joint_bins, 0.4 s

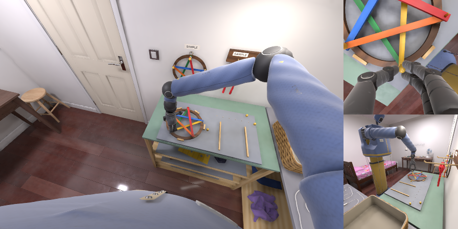R joints 87 1 -118 95 -63 -6 -32, 627 164 80, 1 0 -100, -81 -58 0, 5, tips 0 -15 177, 15 13 179, -15 13 178. Torso joints 878. Base. Camera 131 18 888, 60 17 -78, 27 -96 0

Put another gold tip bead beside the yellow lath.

126 127 126 126 129 125 127 0 128 128 128 128 128 128 128 128 128 128 128 128 128
